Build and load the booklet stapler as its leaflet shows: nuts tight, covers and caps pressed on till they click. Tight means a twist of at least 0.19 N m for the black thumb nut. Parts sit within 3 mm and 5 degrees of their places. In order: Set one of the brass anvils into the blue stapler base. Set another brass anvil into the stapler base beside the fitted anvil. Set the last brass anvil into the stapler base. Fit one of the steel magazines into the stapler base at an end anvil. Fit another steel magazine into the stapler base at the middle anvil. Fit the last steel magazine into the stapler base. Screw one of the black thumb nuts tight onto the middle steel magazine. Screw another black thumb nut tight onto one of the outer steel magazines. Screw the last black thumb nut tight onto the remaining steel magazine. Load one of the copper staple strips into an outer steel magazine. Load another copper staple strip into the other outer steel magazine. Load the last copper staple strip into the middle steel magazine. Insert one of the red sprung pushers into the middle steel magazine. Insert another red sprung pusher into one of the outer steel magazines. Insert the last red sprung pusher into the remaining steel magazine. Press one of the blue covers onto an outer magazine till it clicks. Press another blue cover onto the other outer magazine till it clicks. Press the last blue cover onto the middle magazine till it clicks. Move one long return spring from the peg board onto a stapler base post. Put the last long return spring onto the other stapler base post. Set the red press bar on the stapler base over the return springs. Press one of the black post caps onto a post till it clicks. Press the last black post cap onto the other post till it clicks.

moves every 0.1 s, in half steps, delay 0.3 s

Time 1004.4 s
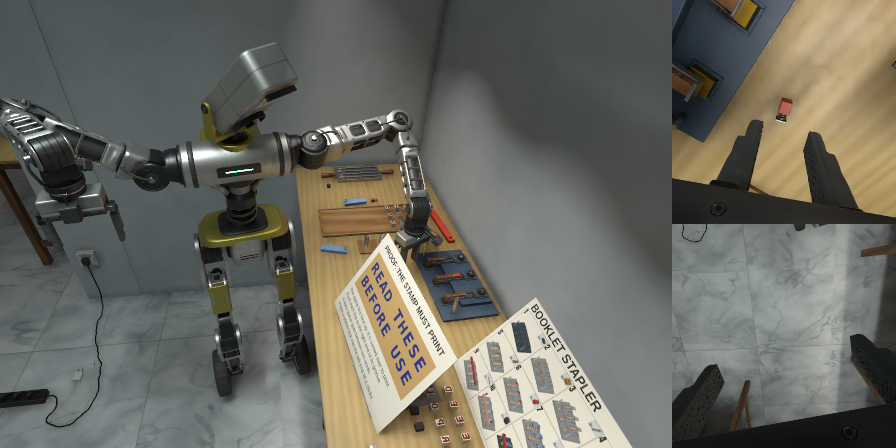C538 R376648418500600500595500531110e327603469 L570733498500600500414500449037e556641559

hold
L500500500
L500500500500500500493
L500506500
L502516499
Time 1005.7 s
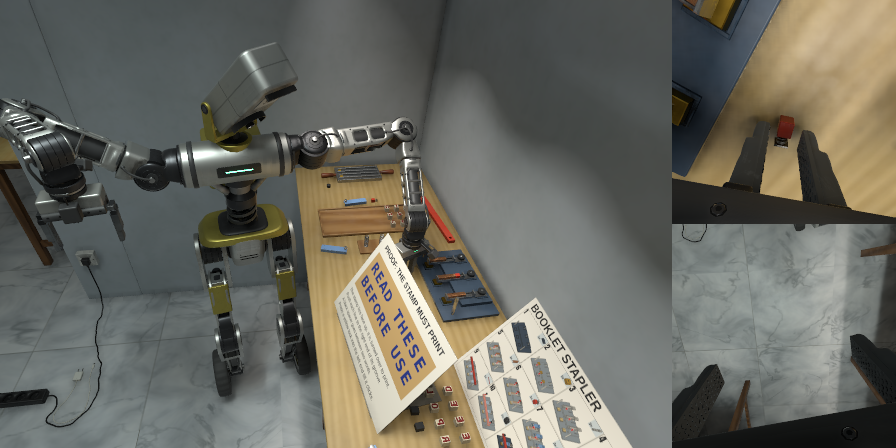C538 R376648418500600500595500531110e327603469 L570746498500600500412500452026e559644552

hold
hold
L500500500500500500493
hold
L500500500500500500493
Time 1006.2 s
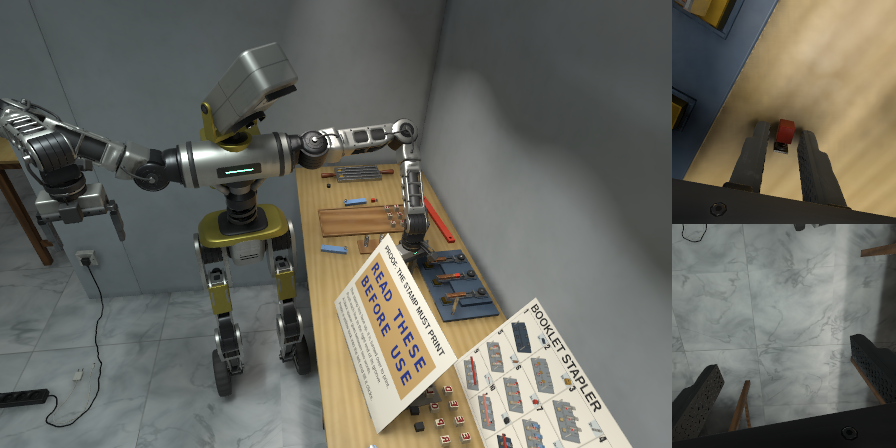C538 R376648418500600500595500531110e327603469 L570748498500600500412500452026e559645551

hold
L500500500500500500496
hold
L500500500500500500496
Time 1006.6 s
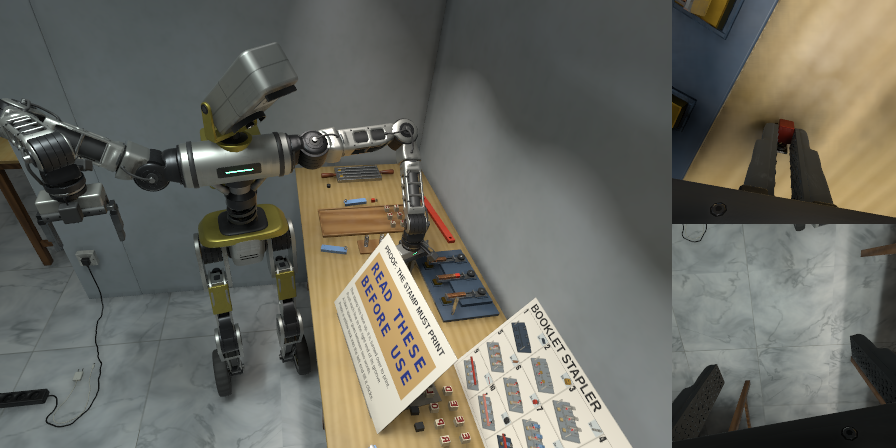C538 R376648418500600500595500531110e327603469 L570748498500600500412500452012e559645551

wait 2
L500490500
L500478500500498500500
L502470499500490500500
L503466498500478500500
L506464495500460500500
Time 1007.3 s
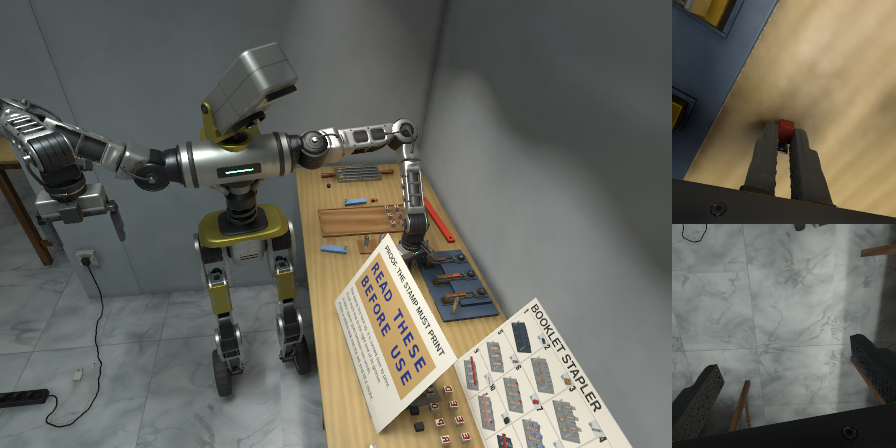C538 R376648418500600500595500531110e327603469 L570747498500600500412500452012e559645552

L512462493500444500500
L517464489500432500500
L522468485500426500500e500506503
L524474486500424500500e502512499
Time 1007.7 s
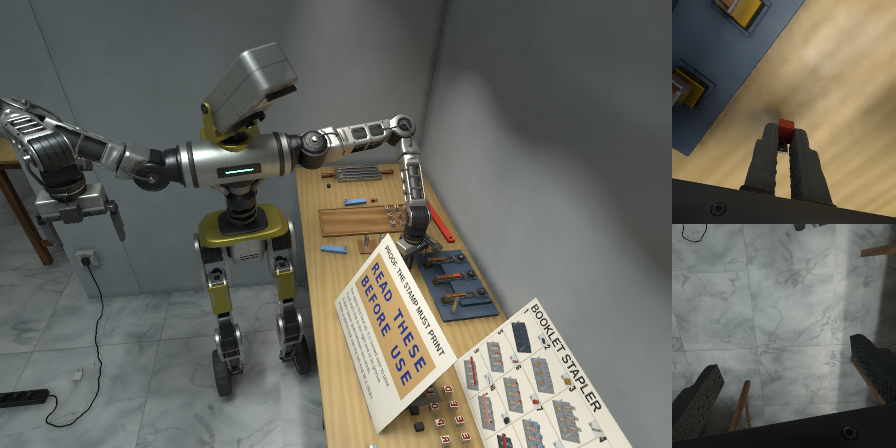C538 R376648418500600500595500531110e327603469 L571739498500600500422500437012e558642555

L526480485500424500500
L526486485500424500500
L526488485500424500500
L526490485500424500500
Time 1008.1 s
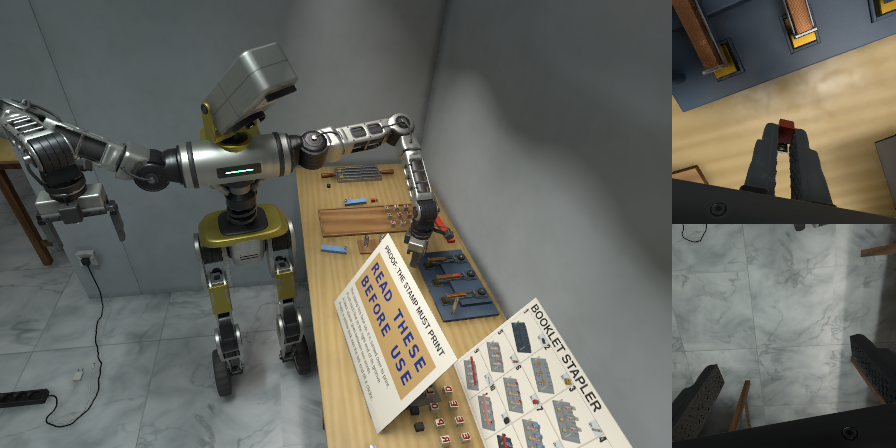C538 R376648418500600500595500531110e327603469 L575732495500600500467500406012e557643556

L526492485500424500500
L526494485500424500500
L526496485500424500500
L525496483500424500500
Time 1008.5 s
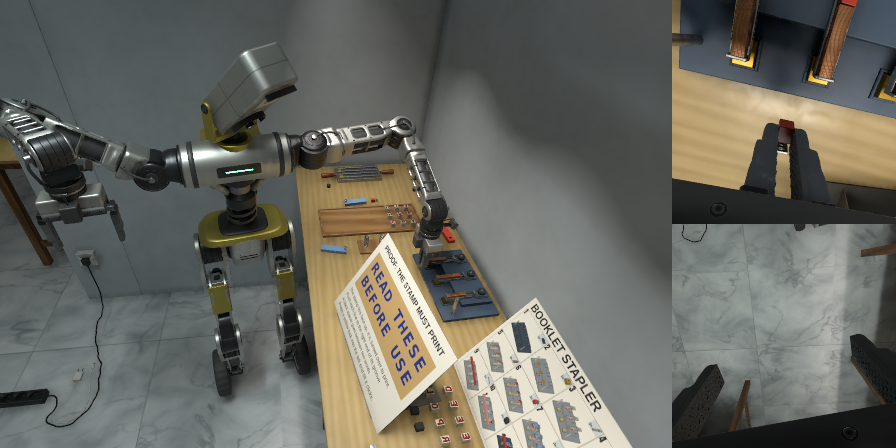C538 R376648418500600500595500531110e327603469 L581729492500600500525500403012e558644553

L526498485500424500500
L526498485500424500500
L524498486500424500500
L524500486500424500500
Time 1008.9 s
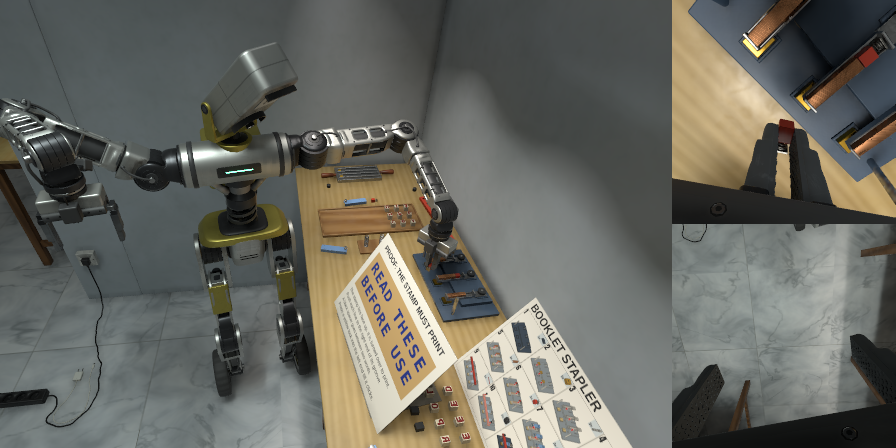C538 R376648418500600500595500531110e327603469 L587728488500600500574500433012e560645549

L526500485500424500500
L525500483500424500500
L526500485500424500500
L526500485502424499500
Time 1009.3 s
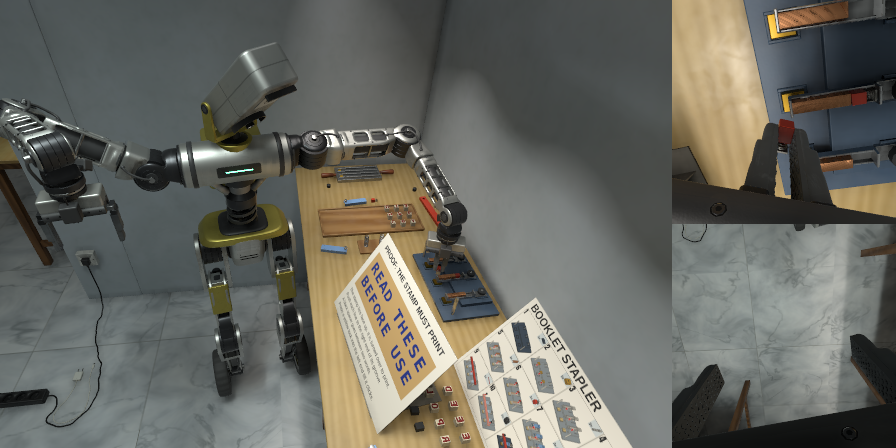C538 R376648418500600500595500531110e327603469 L592728485500600500599500485012e561647545

L528502483502424499500
L529502482499424498500
L529502482499424498500
L529504482500424500500
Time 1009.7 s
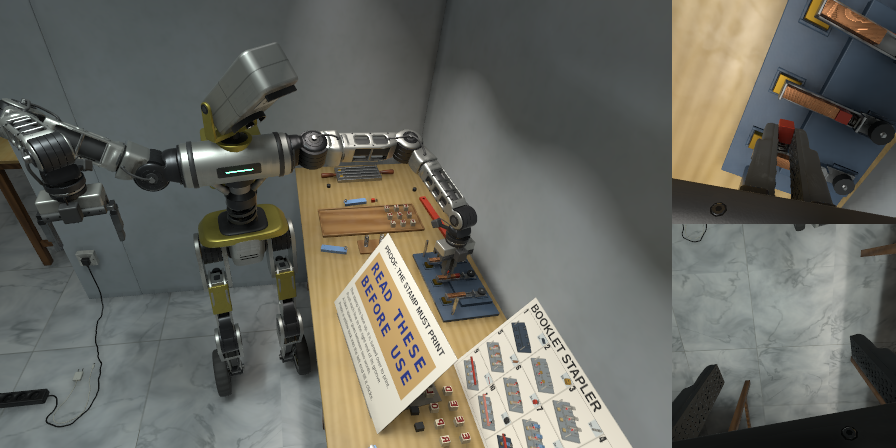C538 R376648418500600500595500531110e327603469 L598728481500600500591500542012e563649539

L531506481500424500500e505506461
L535508480500424500500
L538506478499426498500
L534514481500436500500
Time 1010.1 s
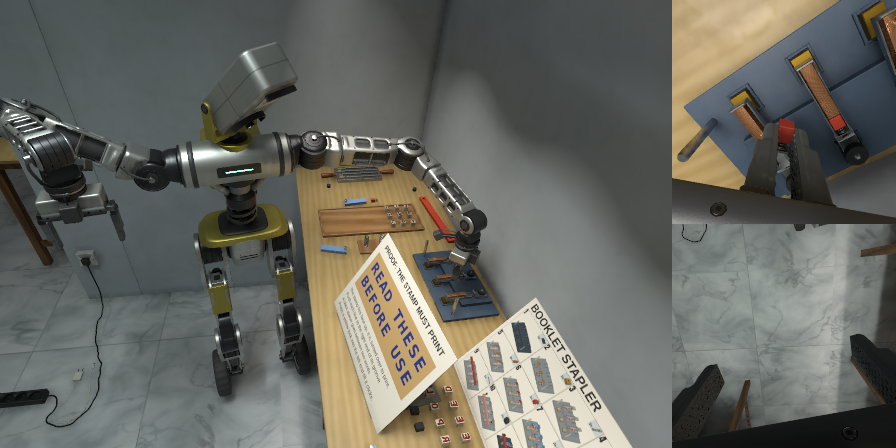C538 R376648418500600500595500531110e327603469 L605729477500600500552500585012e564652532

L528518483500448500500
L517518489500468497500
L508516494500484497500
L504510499
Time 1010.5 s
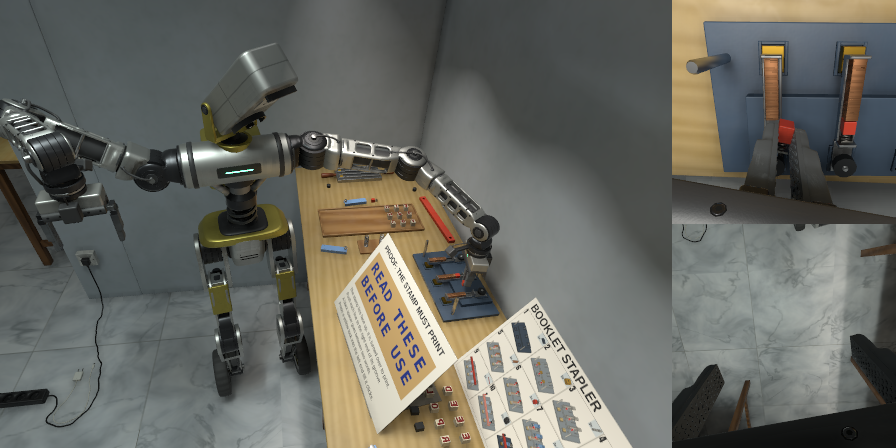C538 R376648418500600500595500531110e327603469 L612731473499600500500500600012e564655522

hold
hold
hold
L500502497
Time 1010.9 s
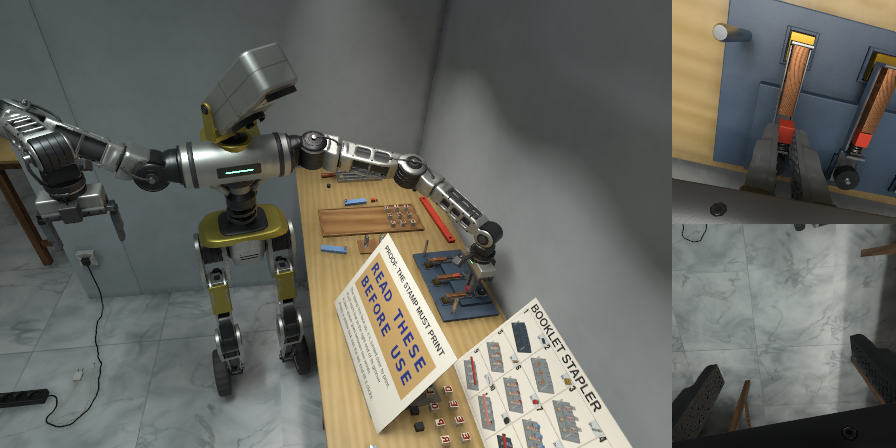C538 R376648418500600500595500531110e327603469 L615734471500600500483500599012e563657517

L500504497
L500506497501498502500
L500508500
L500512500
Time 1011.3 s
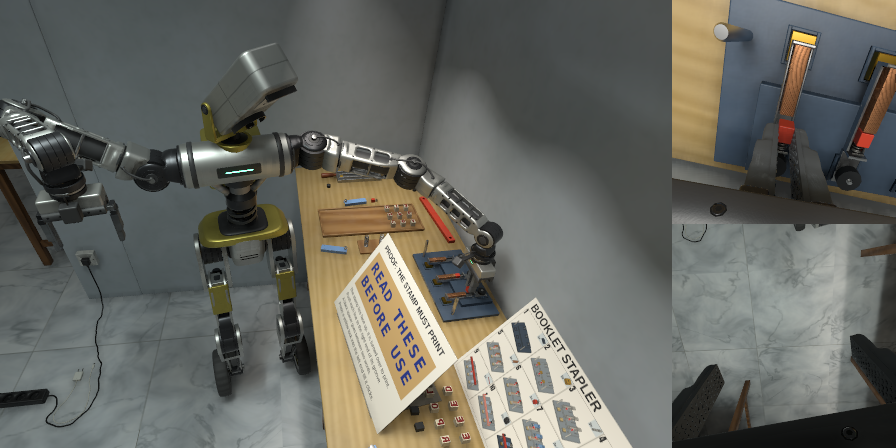C538 R376648418500600500595500531110e327603469 L615734471500600500483500599012e563657516

L500512500
hold
hold
hold
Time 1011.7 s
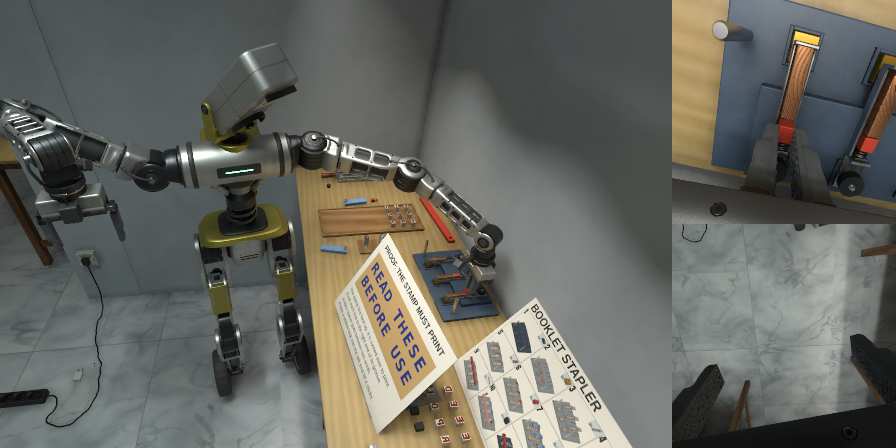C538 R376648418500600500595500531110e327603469 L615736471500600500482500598012e562659514

hold
L500508500
L500516500
L500516500
L500510500
L500506500
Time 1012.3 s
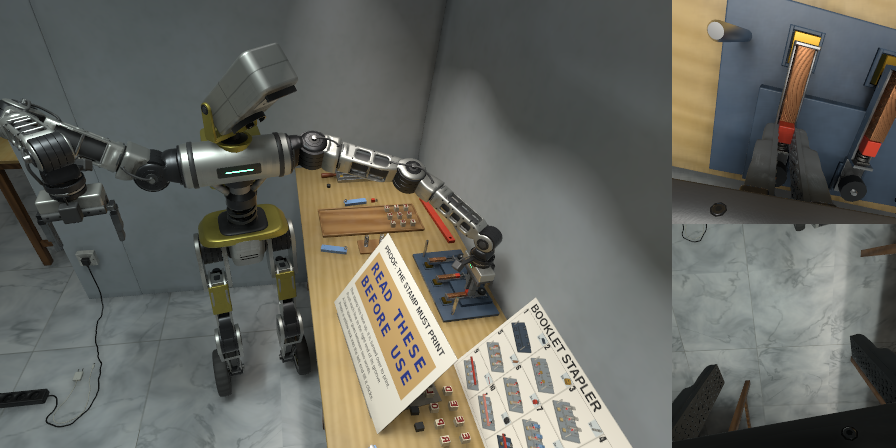C538 R376648418500600500595500531110e327603469 L615738471500600501482499598012e562659514

hold
hold
L500502500500500500510
hold
hold
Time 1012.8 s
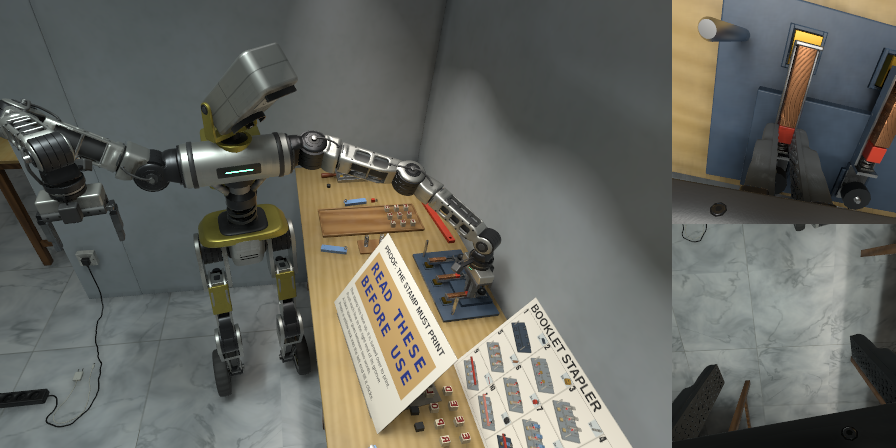C538 R376648418500600500595500531110e327603469 L615740471500600500482500598012e562661513

hold
hold
hold
L502490499
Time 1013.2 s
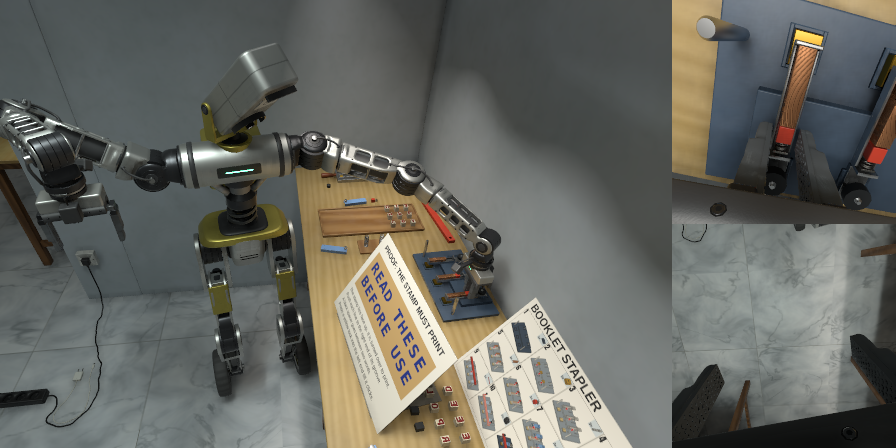C538 R376648418500600500595500531110e327603469 L615740471500600500482500598022e562661513

L500478500
L498458501
L497442502
L490432503
L481428508
